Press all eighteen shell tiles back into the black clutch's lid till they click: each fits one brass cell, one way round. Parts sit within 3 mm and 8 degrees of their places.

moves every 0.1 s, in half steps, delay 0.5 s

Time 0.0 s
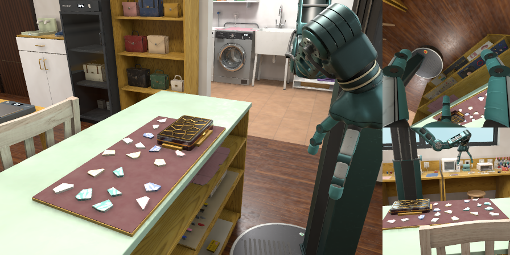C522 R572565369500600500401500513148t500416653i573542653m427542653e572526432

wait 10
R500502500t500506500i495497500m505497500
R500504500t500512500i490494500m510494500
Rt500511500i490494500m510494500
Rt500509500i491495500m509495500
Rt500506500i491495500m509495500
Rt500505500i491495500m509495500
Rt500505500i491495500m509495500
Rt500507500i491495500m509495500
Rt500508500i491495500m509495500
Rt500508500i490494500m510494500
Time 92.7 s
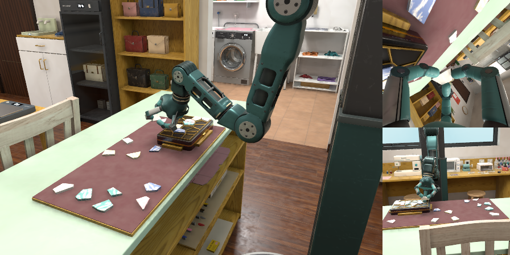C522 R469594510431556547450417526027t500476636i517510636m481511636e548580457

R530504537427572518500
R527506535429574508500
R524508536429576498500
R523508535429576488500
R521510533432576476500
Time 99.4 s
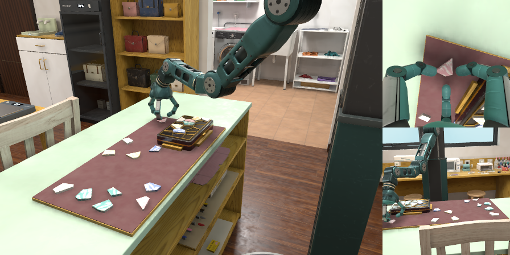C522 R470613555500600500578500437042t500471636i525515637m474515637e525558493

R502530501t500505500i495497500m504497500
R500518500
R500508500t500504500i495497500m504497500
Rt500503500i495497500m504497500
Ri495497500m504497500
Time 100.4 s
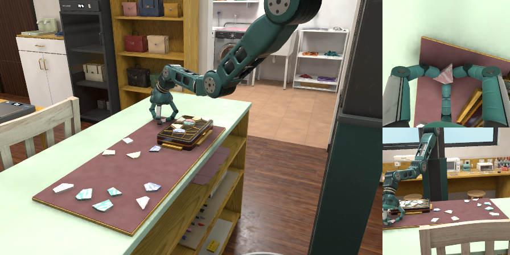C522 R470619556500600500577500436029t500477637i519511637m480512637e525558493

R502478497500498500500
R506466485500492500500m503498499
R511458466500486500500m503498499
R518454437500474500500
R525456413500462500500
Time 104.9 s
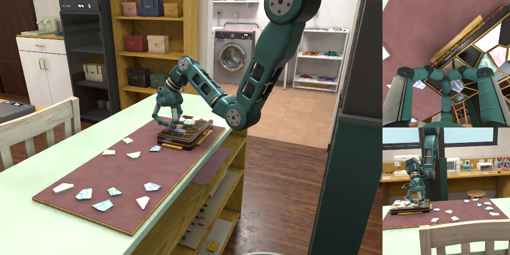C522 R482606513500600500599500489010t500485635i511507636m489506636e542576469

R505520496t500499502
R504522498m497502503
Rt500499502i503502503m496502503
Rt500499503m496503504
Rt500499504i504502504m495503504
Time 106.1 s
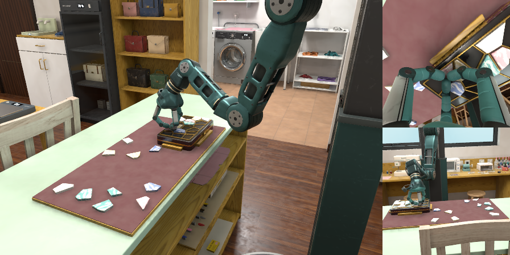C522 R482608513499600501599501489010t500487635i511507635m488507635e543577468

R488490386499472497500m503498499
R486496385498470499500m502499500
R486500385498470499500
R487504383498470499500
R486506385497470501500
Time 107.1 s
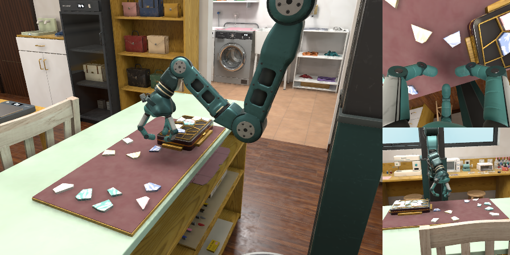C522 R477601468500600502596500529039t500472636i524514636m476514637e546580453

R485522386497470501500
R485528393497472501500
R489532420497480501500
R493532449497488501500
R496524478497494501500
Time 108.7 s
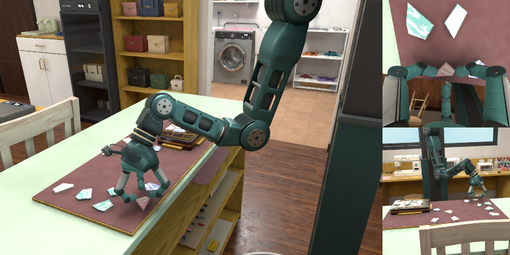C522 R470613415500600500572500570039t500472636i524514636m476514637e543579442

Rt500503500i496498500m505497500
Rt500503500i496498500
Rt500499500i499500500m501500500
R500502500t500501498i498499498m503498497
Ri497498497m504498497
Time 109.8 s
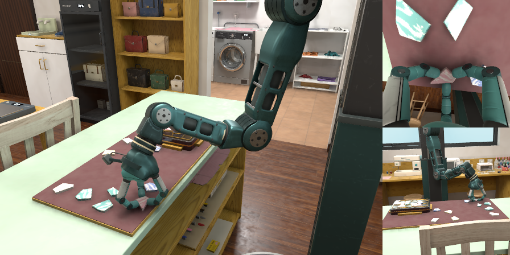C522 R470619415500600500572500570026t500478636i519511636m483510636e544580443

R521460558500522500500
R532460589501534498500
R538464605501540498500
R540470612501542498500
R539474613501544498500
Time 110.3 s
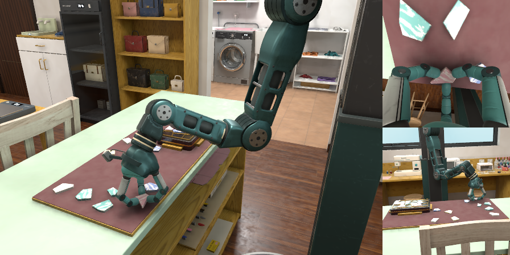C522 R470615417500600500574500568026t500478636i519511636m483510636e544580443

R539478613501544498500
R539480613503544499500
R541482615503544499500
R540486616501544498500
R540488616501544498500
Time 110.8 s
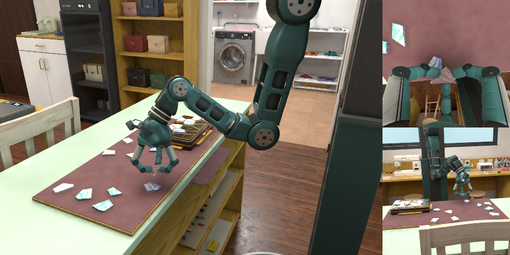C522 R480606443500600499592500539026t500478636i519511636m483510636e554581448

R540490616503544499500
R540492616503544499500
R540496616503546499500
R540502616502546497500
R533512602502538497500
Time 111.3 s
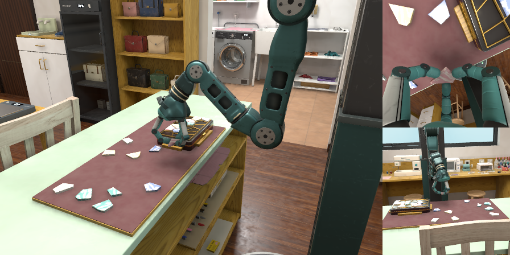C522 R491601474500600499600500498026t500478636i518511636m483510636e557582451

R522522571503526499500
R512522539503514499500
R504518515
R501512503
hold
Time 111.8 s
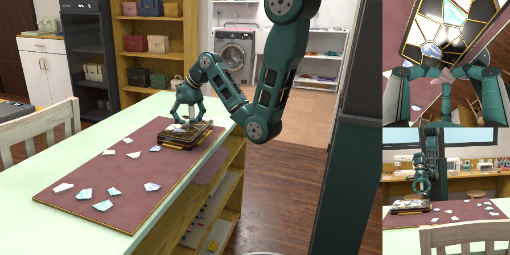C522 R502600505500600499590500457026t500478636i519511636m483510636e553581458

hold
hold
hold
hold
R500512500500498500500
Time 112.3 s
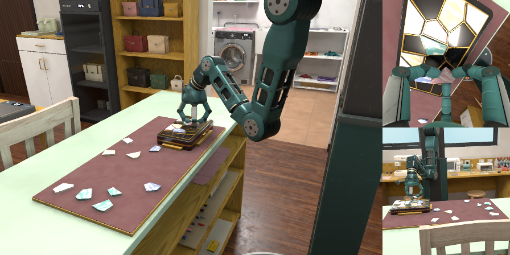C522 R505604512500600500586500449026t500478636i519511636m483510636e554581458

R500522500500494500500
R500518500i496497498m503497499
R500510500499498502500i497498498m502498499
R499506502t500501500i499499500m501499500
R500504500t500499500i501500500m500500499
R500502500t500498500i501501500m499501500
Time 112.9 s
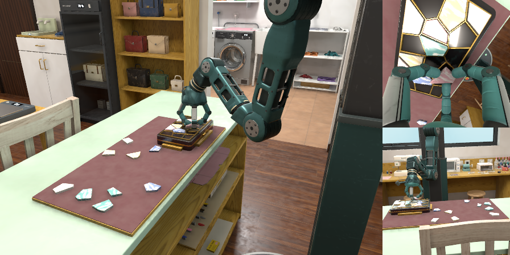C522 R505607512500600500587500451026t500478636i519511636m483510636e555581457

R500498500t500498500i502501500m498501500
R500488500t500497500i502501500m498501500
R500482500t500504500i497498500m501500500
R497486498t500510500i492495500
R495492497t500503499i498499499m502499499
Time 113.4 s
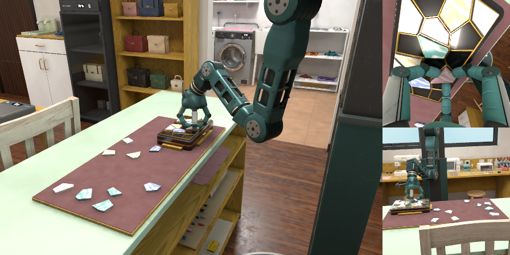C522 R505609512500600500588500452028t500477637i519511637m482511637e556581457

R495496497t500502498i497498497m505497497
R498500499t500503500i497498500m504497500
R500504500t500503501
Rt500503501m503498501
R500502500t500504500i496498500m504498500
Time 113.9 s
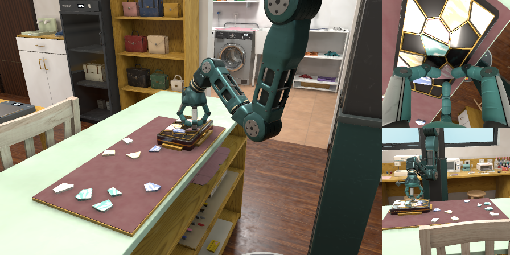C522 R504606512500600500588500452021t500482637i515509637m482511637e555581458

R500502500t500504500m504497500
R500504500t500501499i497499499m502499499
R500504500t500502498i496498497m504498497
R501508498t500501500i499500500m501499500
R501514498t500503499i497499498m503498498
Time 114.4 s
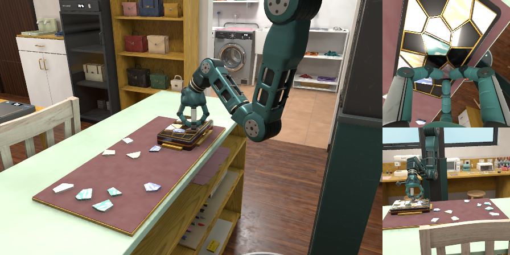C522 R504606512500600500588500452013t500485637i512507637m487507636e555581458

R502516497m502499499
R505518496i498499499
R504518498
hold
hold
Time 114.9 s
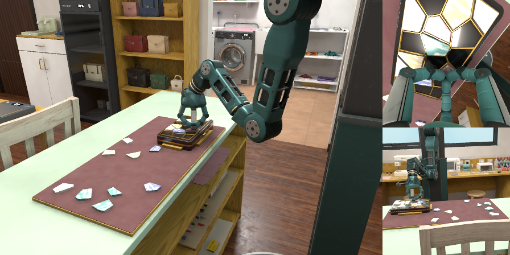C522 R504608512499600500588500452004t500489635i508505635m491505635e555581457

R505520496
R505522496
R505522496
hold
hold
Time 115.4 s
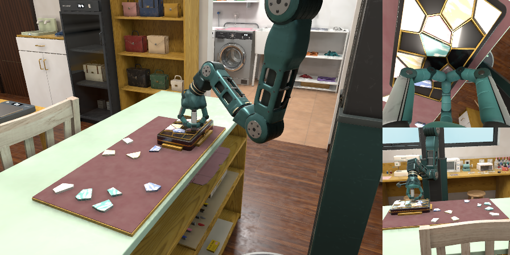C522 R504608512499600501588501452002t500490633i507504633m492505633e556581456

R502500497498500499500t500498502i501501502m499501502
R497482498500498500500t500490504i508505504m492505504
R478472490502488501500t500483504i516509503m484509503
R460470473500474500500t500482502i517510502m483510502
R435480454500456500500m488507501
R414490442500442500500t500495499
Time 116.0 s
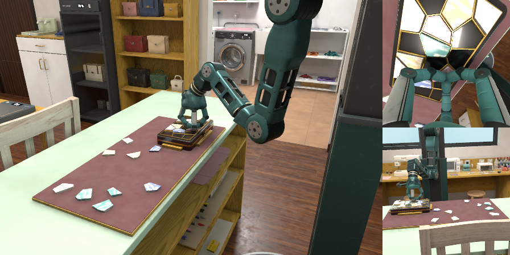C522 R504609511499600501588502452001t500490633i507504633m492504633e556581456

R406500436499436497500t500499500m498501500
R404506435498434499500
R404510435499434502500
R406512436500436500500
R407518434498436499500t500500499
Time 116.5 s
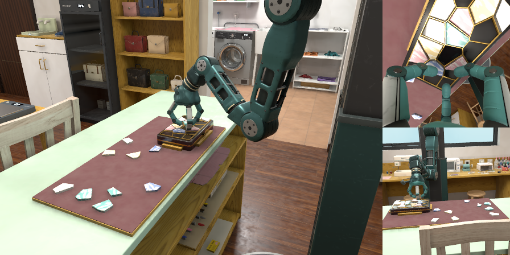C522 R493603504499600501597502475041t500470637i525514637m475514636e549580460

R412524438497440501500
R432530454499454502500
R457530471499470502500
R478524485499486502500
R495516497499496502500
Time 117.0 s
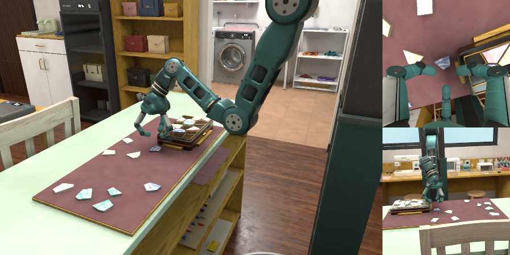C522 R467605487500600501593499536043t500470637i526515637m474515636e533575463

hold
hold
R499500502
hold
hold
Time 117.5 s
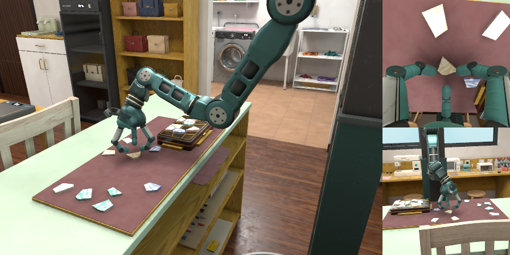C522 R454613477501600501578499563043t500470636i526515637m474515636e526572463

hold
R500518500
R498534499t500503500i497498500m502499500
R498530499t500505500i495497500m504498500
R500518500t500505500m504498500
R502510501t500504500i495497499m504498500
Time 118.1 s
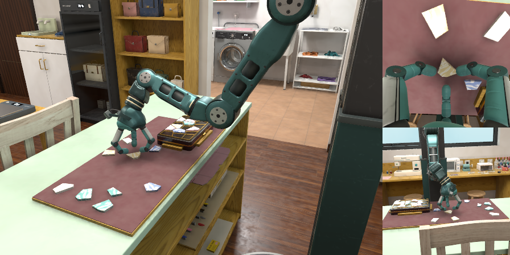C522 R454613478500600500578500563043t500470636i526515637m474515636e526572463

Rt500503500i495497499m504498500
R500500500t500499500i495497500m502499500
Rt500499499i498499499m502499499
Rt500501499i497498498m503498498
Rt500501499
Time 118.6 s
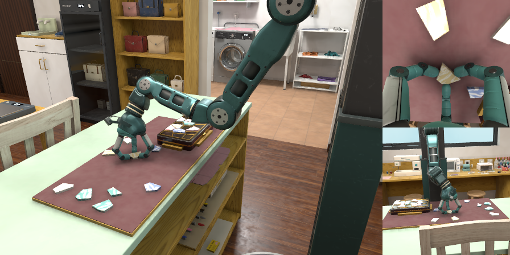C522 R453619478500600500577500563033t500475636i521512637m478513636e527572463

Ri498499498m502499498
R500490500
R501478503500498500500m502499499
R507462507502484501500
R517454514502468504500
R530452520510448521500
R538458526522432539500m503498499
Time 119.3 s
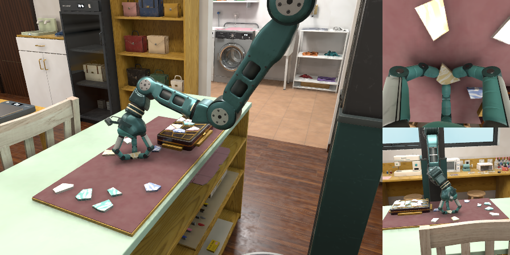C522 R453619477500600500578500563032t500475636i520511636m479512636e527572463

R542468524536432551500i497498499
R540474522547436556500
R540476522557438551500
R541478525567440540500
R541480528575442524500
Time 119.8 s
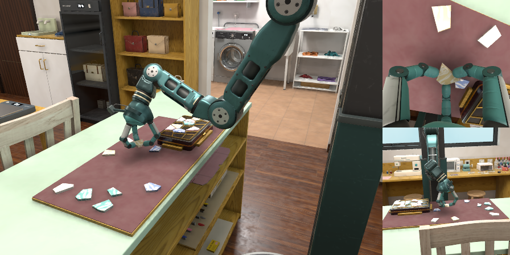C522 R459607482483598507549503587032t500475636i520511636m479512636e532574464

R542480531580446511500
R542480531581450494500
R542482531582454483500
R544482532582456471500
R544484532581456463500
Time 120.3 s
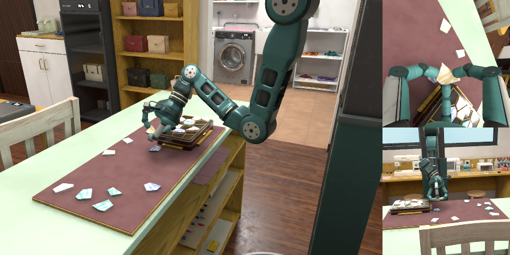C522 R469600490435570530498458591031t500475636i519511636m479512636e554581454

R542484534576458455500
R541486535574460448500
R540488534569458441500
R540490534561458435500
R540492534550454430500
